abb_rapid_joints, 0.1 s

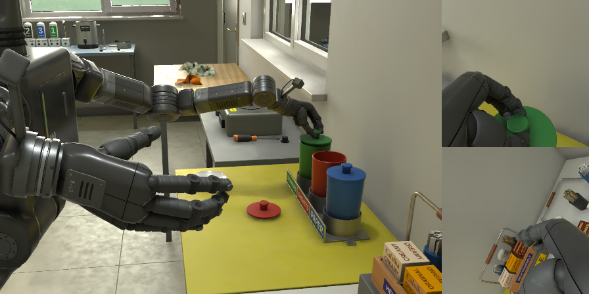R joints 1 54 56 115 -94 78 -90, 384 -469 460, 64 76 -8, 70 -63 -34, 96, tips 15 -12 123, 21 106 124, 4 106 125, -13 107 122, -28 104 102. L joints 57 40 -38 63 21 -56 81, 703 440 194, 51 -18 -84, -54 -83 -15, 15, tips 15 -31 124, 23 -62 126, 6 -61 125, -10 -43 56, -22 -41 51. Torso joints 342. Base. Camera 433 -979 662, -2 94 -34, 100 1 0
T_ROB_R: MoveAbsJ [1.3,53.6,56.3,114.9,-94.3,78.2,-89.9], vmax, fine, tool0;
T_ROB_R: g_MoveTo 96.0;
T_ROB_R: Set_thumb [14.9,-12.0,123.1];
T_ROB_R: Set_index [21.1,105.6,124.2];
T_ROB_R: Set_middle [3.9,106.3,125.3];
T_ROB_R: Set_ring [-12.6,106.7,121.6];
T_ROB_R: Set_little [-28.2,104.4,102.2];
T_ROB_L: MoveAbsJ [56.5,39.6,-38.2,63.0,20.8,-56.2,80.9], vmax, fine, tool0;
T_ROB_L: g_MoveTo 15.1;
T_ROB_L: Set_thumb [14.6,-31.1,123.9];
T_ROB_L: Set_index [23.3,-61.8,126.2];
T_ROB_L: Set_middle [5.7,-60.6,124.5];
T_ROB_L: Set_ring [-10.3,-43.0,56.1];
T_ROB_L: Set_little [-21.9,-41.4,51.0];
Set_torso [342.5];
Set_base [0.0,0.0,0.0];

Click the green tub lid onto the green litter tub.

T_ROB_R: MoveAbsJ [1.4,53.7,56.3,115.0,-94.4,78.2,-89.8], vmax, fine, tool0;
T_ROB_L: MoveAbsJ [55.4,39.3,-38.2,62.3,19.9,-54.8,81.6], vmax, fine, tool0;
T_ROB_L: g_MoveTo 0.1;
T_ROB_L: Set_thumb [18.0,-58.1,113.0];
T_ROB_L: Set_index [20.5,-43.3,119.1];
T_ROB_L: Set_middle [5.3,-49.0,118.9];
T_ROB_L: Set_ring [-10.7,-42.5,55.7];
T_ROB_L: Set_little [-21.1,-40.6,51.7];
Set_base [0.1,0.1,0.0];
